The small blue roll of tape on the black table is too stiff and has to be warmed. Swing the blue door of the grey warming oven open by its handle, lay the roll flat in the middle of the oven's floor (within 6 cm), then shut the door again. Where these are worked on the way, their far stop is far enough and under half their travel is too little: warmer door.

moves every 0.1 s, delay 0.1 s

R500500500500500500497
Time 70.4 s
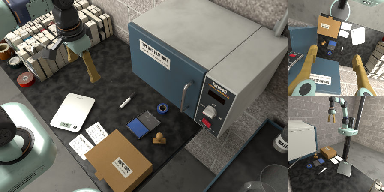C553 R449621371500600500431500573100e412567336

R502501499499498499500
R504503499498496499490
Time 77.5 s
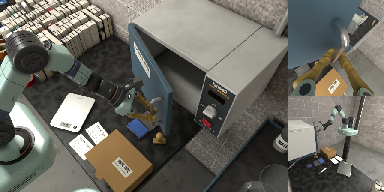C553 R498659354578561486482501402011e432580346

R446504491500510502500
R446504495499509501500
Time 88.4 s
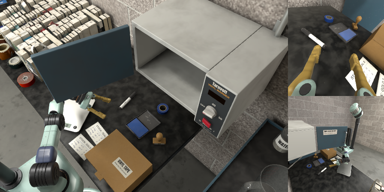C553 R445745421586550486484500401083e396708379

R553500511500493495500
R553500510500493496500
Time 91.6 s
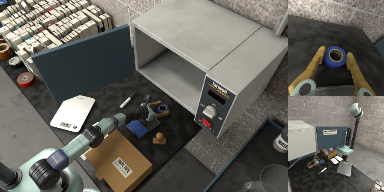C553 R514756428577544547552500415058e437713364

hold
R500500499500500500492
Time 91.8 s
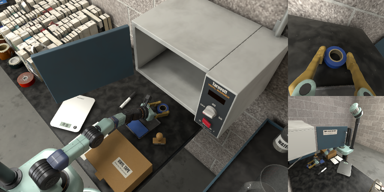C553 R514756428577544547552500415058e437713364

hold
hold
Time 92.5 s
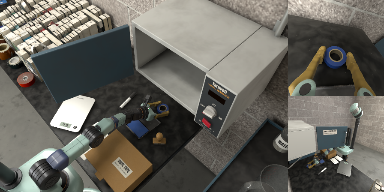C553 R514756427577544547552500415057e437713364

R498469496500502500500
R495464491500503500500
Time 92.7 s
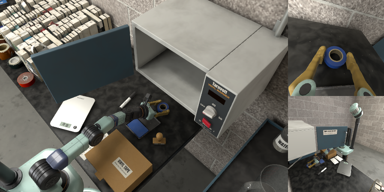C553 R514752428577544547552500414057e437708365

R491464483500503500500
R487467476499503500500
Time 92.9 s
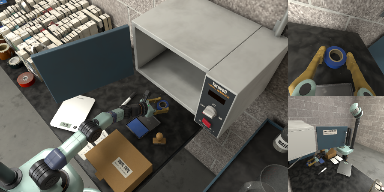C553 R513745426578544545550500414057e436698365

R484469470499503501500
R482470465500503501500
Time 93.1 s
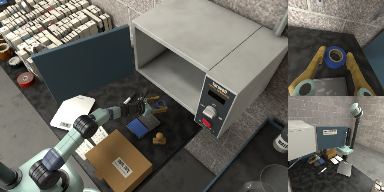C553 R511737422579544544549500413057e434687362

R481470461
R481470460
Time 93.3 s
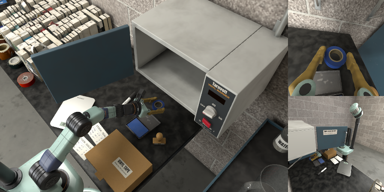C553 R507731415579544542547500412057e431677358

R482471460
R483474463500500500500
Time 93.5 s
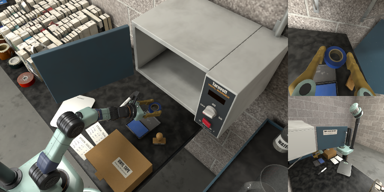C553 R502724407579544542547500412057e427668352

R486480470
R490486477
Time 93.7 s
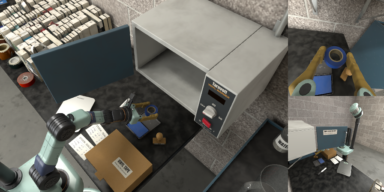C553 R498719399579544543547500412057e422661346

R495493488
R499498496
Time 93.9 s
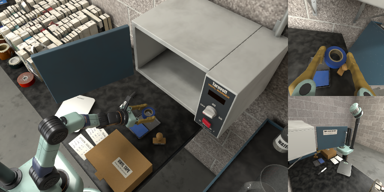C553 R495715394579544543547500412057e419658342

hold
hold
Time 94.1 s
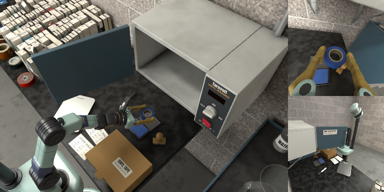C553 R495715393579544542547500412057e418657341

hold
R501498499
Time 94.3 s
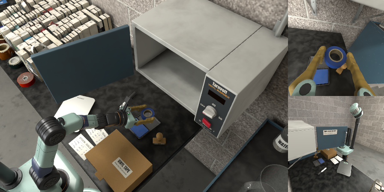C553 R495715393579544542547500412057e418657341

R501494500e500496499
R500489500e500489500
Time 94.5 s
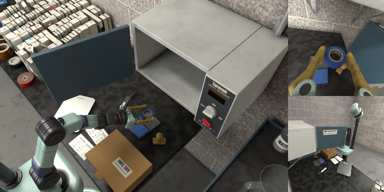C553 R495714393579544542547500412057e418657341

R500483500e500483500
R500478500e499479499
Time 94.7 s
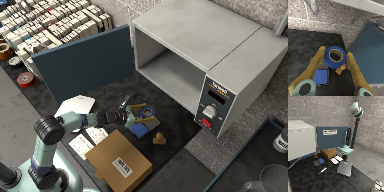C553 R495711393579544542547500412057e418655341

R500473500e498477498
R500473500e498477498
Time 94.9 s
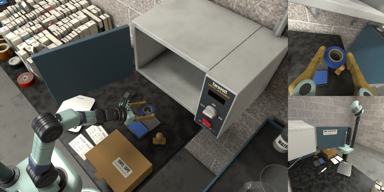C553 R495706393579544542547500412057e418651341

R500477500e499478499
R500480500e501479500
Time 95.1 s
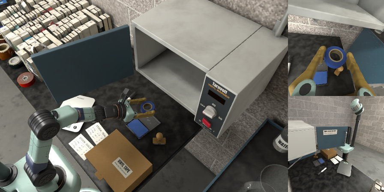C553 R495701393579544542547500412057e418646340

R500479500e500478500
R500479500e500478500
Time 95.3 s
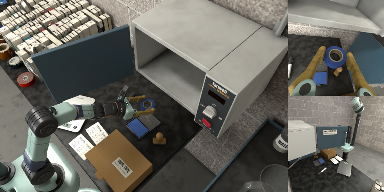C553 R495697393579544542547500412057e418642340

R500479500e500479500
R500479500e500479500
